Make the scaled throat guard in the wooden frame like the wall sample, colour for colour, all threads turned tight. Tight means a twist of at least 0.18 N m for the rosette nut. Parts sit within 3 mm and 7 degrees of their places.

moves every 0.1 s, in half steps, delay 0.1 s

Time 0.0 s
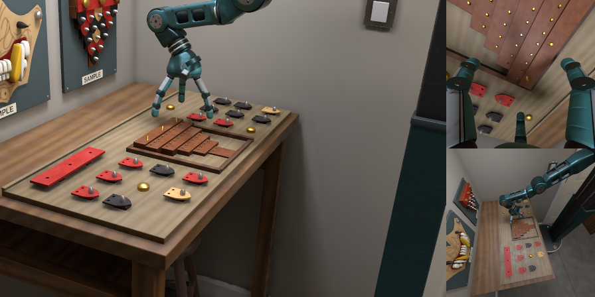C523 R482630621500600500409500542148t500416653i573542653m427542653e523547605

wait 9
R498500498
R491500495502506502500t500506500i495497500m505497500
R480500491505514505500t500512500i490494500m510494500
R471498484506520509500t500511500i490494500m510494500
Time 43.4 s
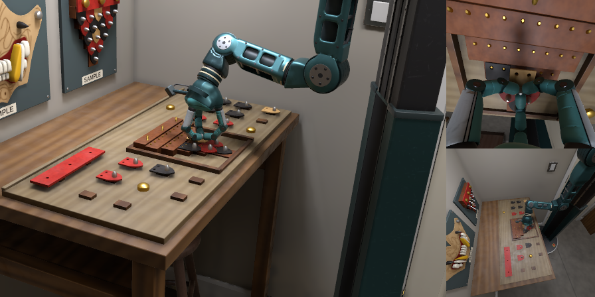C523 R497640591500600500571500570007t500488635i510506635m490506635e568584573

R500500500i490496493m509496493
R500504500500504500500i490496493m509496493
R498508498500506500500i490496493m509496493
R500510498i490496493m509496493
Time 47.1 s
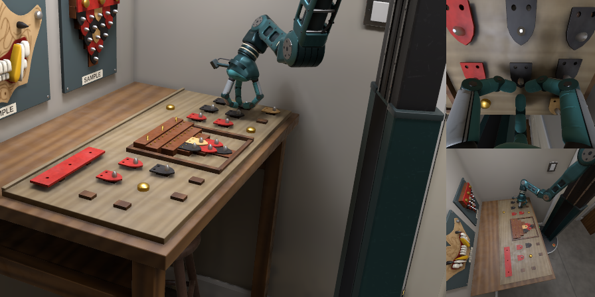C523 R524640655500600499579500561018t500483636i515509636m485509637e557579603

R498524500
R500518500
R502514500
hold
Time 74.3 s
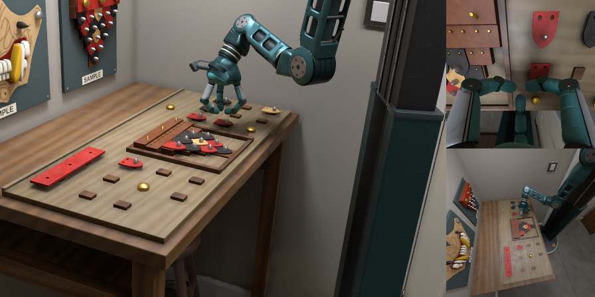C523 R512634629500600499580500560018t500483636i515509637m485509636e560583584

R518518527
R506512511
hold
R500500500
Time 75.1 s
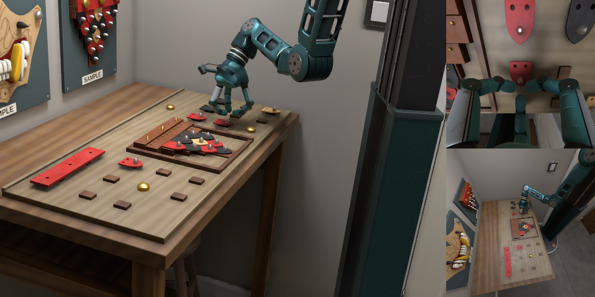C523 R515638634501600500580500560018t500483636i515509637m485509636e560583586

R496526501
R498526500
R500520500
R500512500
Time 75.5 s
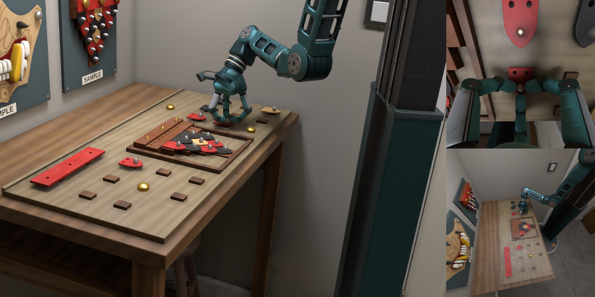C523 R515643634501600500580500560018t500483636i515509637m485509636e560583587

R500506500
hold
Rt500502500i498499500m502499500
Rt500505500i496498500m504498500
hold
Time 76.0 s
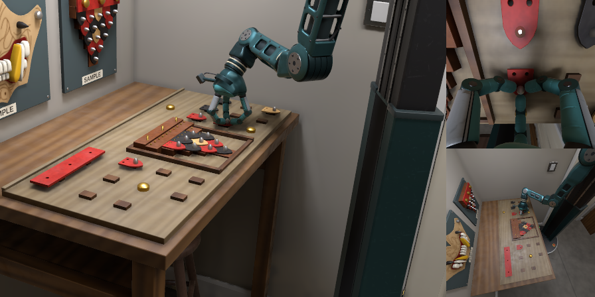C523 R515644634501600500580500560016t500484636i514508636m485508636e560583587

Rt500504500i496498500m504498500
Rt500499500i499499500m504498500
Rt500499500m501500500
Rt500502498i496498497m503498497
Rt500506496i492496494m507496494
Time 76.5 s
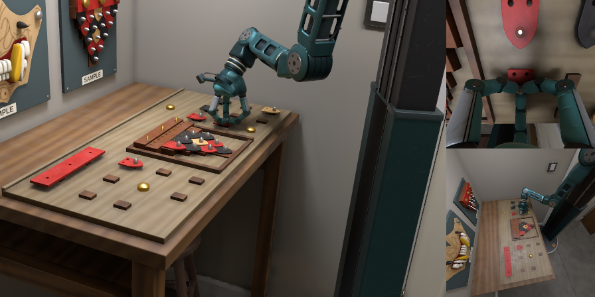C523 R515644634501600500580500560010t500486636i511507636m489506636e560583587

R500500500t500508496i490494493m509495493
R500488500
R498476498t500506497
R491462487
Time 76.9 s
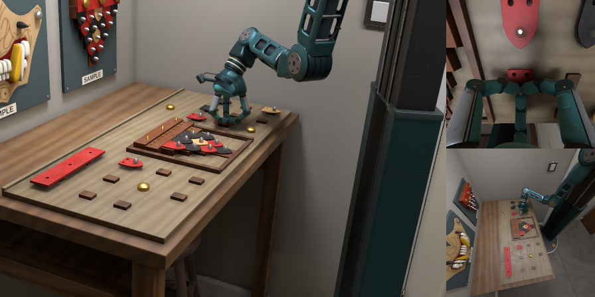C523 R515642634501600500580500560007t500488635i510506635m490506635e560583587

R481454475
R465458454
R450468434
R442484424
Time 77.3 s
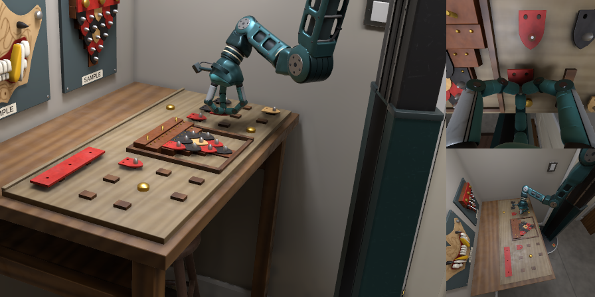C523 R509634627501600500580499560007t500488635i510506636m490506635e560584583

R442500424
R450516434
R462524450498498502500
R478528472
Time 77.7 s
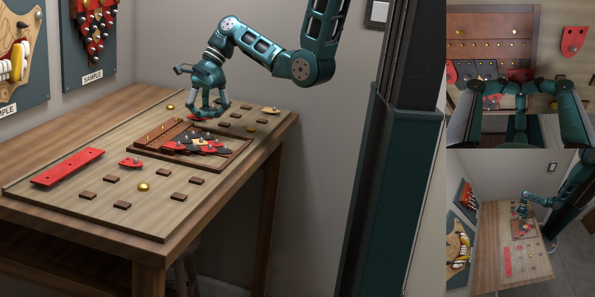C523 R497635611501600500580499560007t500488635i510506636m490506635e560584579

R494528489
R500518498
hold
R500500502
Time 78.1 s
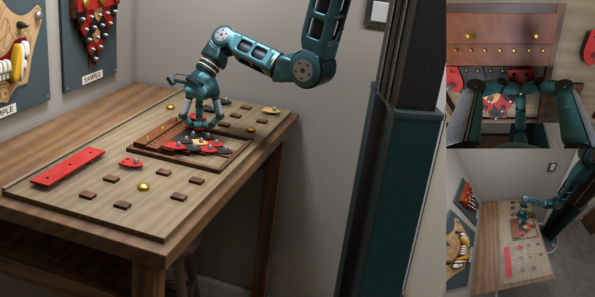C523 R496639609500600499580500561007t500488635i510506636m490506635e561584578

hold
hold
R500504500500502500500
R500508502
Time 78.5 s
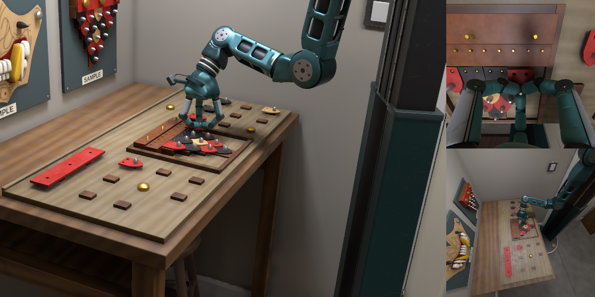C523 R496639609500600499580500560007t500488635i510506636m490506635e561584578

R502512502500502500500
R500510500t500504497i493497495m507497496
R500508500t500501499i497499499m502499499
R500506500t500499500i501500500m499500500
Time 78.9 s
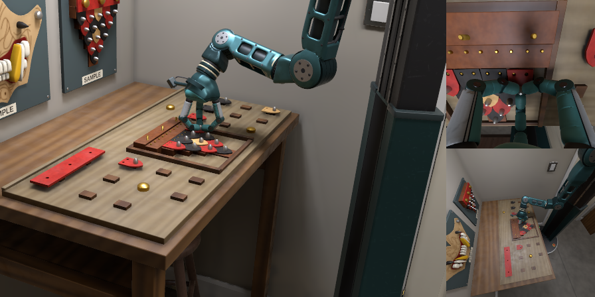C523 R496641609500600499580500559007t500488635i510506636m490506635e561584578

Rt500499500m499501500
Rt500498500i502501500m498501500
Rt500498500i502501500m498501500
Rt500497500i503502500m497502500
R500498500t500497500
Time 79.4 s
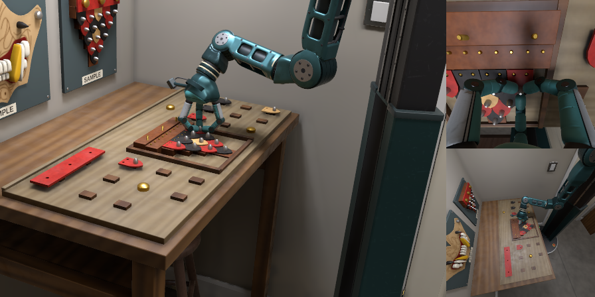C523 R496642609500600500580500559013t500485635i512507635m487507635e561584578

R500486500t500497500i503502501
R501472504
R507464525500502500500t500499501
R514462550500504500500t500500501m500500501
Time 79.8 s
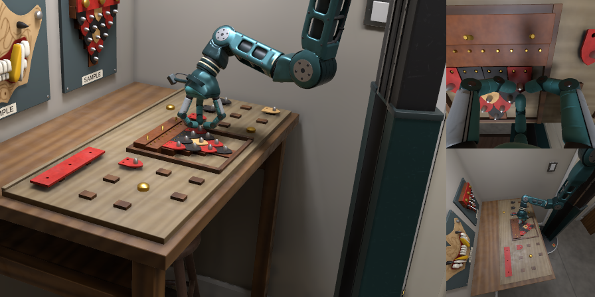C523 R496637611500600500581500559018t500482635i515509636m485509636e560584579

R519472576500508500500
R525486595500510500500
R529496604500510498500
R527498607502508498500
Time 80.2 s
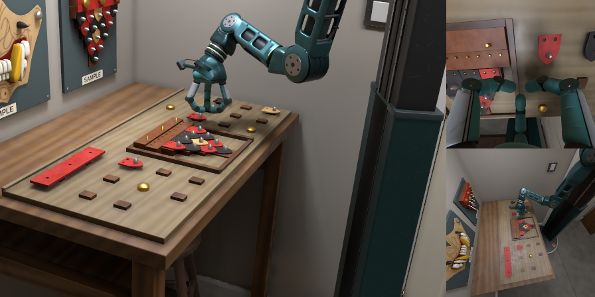C523 R502633631500600499585501553018t500483636i515509636m485509637e556582588

R527500607502508500500
R529500604502510500500
R528500603502510500500
R526498603500510500500
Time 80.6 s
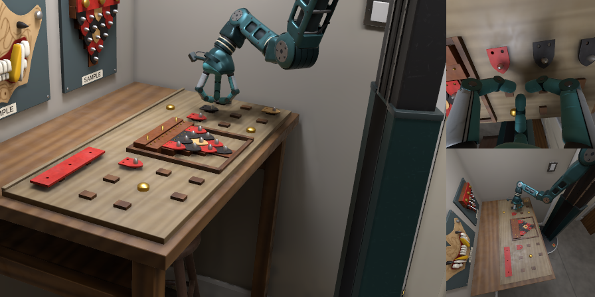C523 R508633653500600500588500548018t500483636i515509636m485509637e552578603

R527500605500510500500
R526502603502510500500
R524508589502508500500
R520512571502506500500
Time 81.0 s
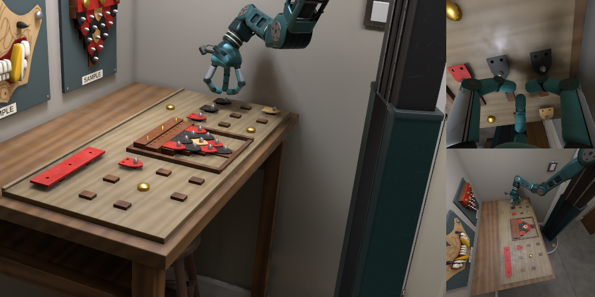C523 R513634675500600499591500541018t500483636i515509636m485509637e551568621

R514516548502504500500
R507518527500504500500
R504512509
R500504502
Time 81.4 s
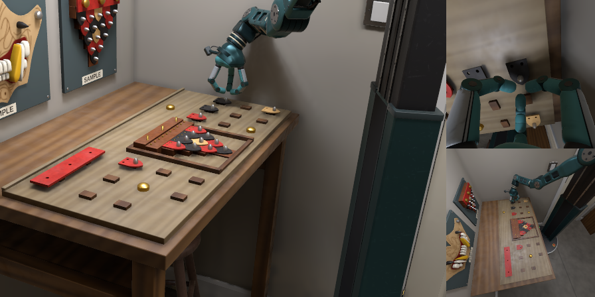C523 R515637683500600499592500539018t500483636i515509636m485509637e550562629

hold
hold
R494510501
R490522502
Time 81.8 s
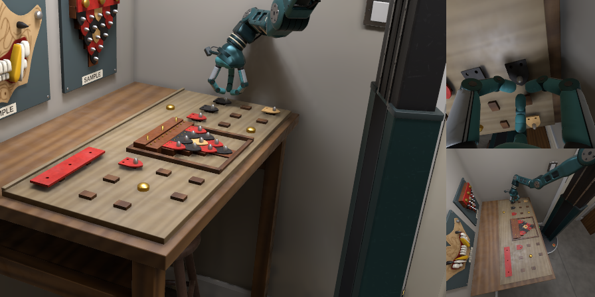C523 R515638683500600499592500539018t500483636i515509636m485509637e550561629

R492528502
R498526500
R500520500
R500512500
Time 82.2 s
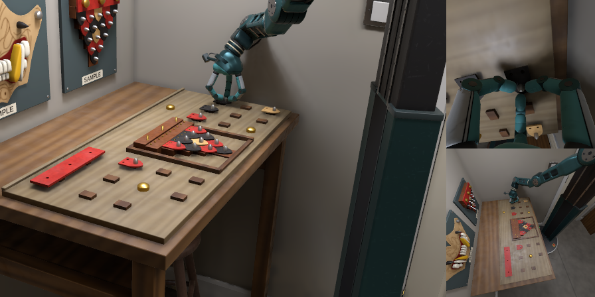C523 R514643683500600499592500539018t500483636i515509636m485509637e548557633

R500506500
hold
hold
Rt500502501i498499501m502499500
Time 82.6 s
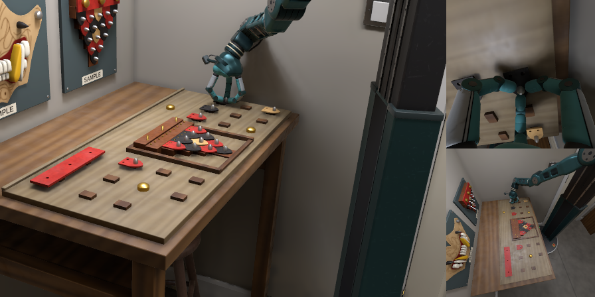C523 R514644683500600500592500539018t500483636i515509636m485509636e548556634

Rt500505500i496498500m504498500
Rm504498500
Rt500504500i496498500m504498500
Rt500499500i496498500m499500500
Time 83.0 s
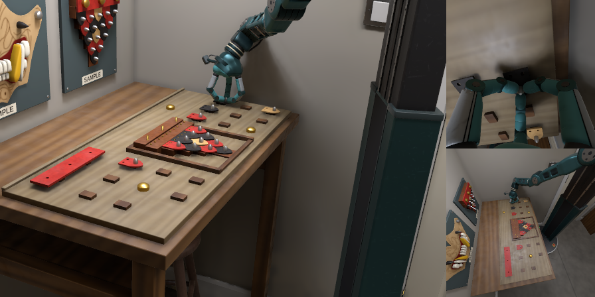C523 R514644683500600499592500539010t500487636i512507636m488507637e548556634

Rt500499500i500500501m501500500
Rt500502498i497498497m505497497
Rt500506496i493496494m509495494
R500500498t500508495i491495492m510494492
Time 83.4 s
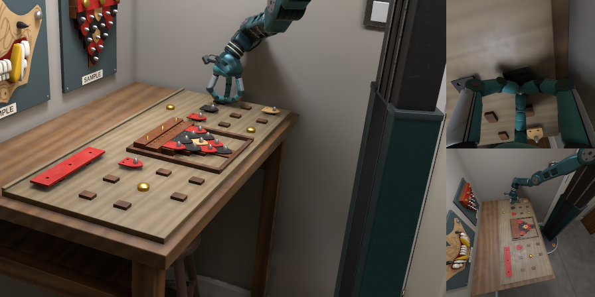C523 R514644683500600499592500539008t500488635i510506635m489506636e548556634

R500488498t500505497i493496495m508495494
R498476498
R493462487t500504498i494497496m506497496
R488452470
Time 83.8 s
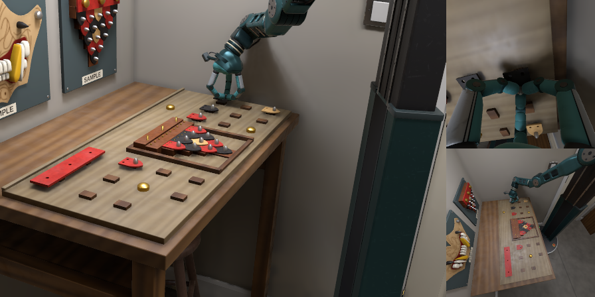C523 R513639682500600499592500539007t500488635i510506635m490506636e549561629

R481456443m507496496
R470468420t500505497i493496495m508496495
R465482405i492495495m509495494
R462494401t500506496i492495494m509495493
